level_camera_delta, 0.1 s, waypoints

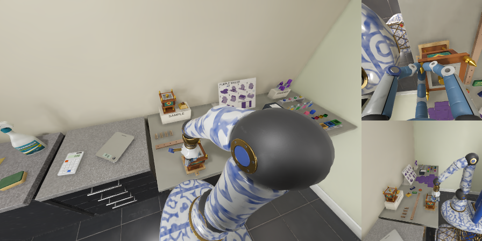R 49 603 310, 3 100 0, 39 -1 92, 4, tips 0 -10 145, 9 5 145, -7 4 146. Base. Camera 761, 0 70 71, 100 0 0

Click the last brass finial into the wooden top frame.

R500512500500500501529t500528480i467481469m534481466 B500500500
